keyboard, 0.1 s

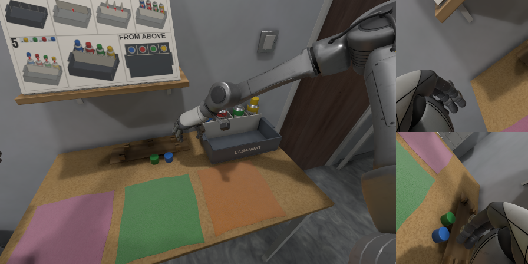R -31 410 487, -2 95 31, -100 0 -8, 51, tips 13 17 134, 25 84 136, 7 85 135, -12 85 132. L -495 298 230, -13 99 -6, 40 -1 -92, 69, tips 12 -8 134, 25 -93 135, 6 -93 135, -11 -94 131. Base. Head -15 38. Camera 547, 0 62 79, 100 0 0

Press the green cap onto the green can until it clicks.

R> a16 f8 s2 i1 x2 index 0 -2 0 ring 0 -2 0
